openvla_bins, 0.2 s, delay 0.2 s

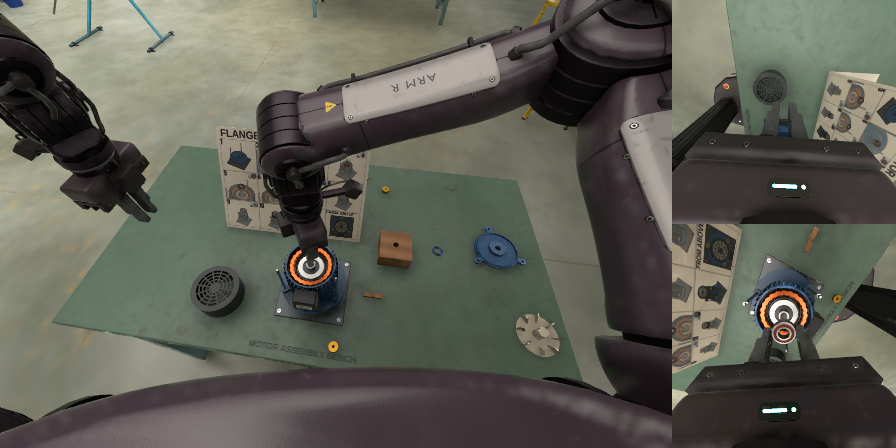R -55 44 539, 0 57 82, 36 77 -53, 34. L -359 -23 499, 0 56 83, 17 -81 56, 12. Base. Camera 1480, 0 -57 -82

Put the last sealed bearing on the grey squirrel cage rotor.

126 132 133 128 128 128 68 128 128 128 128 128 128 28 128 128 128
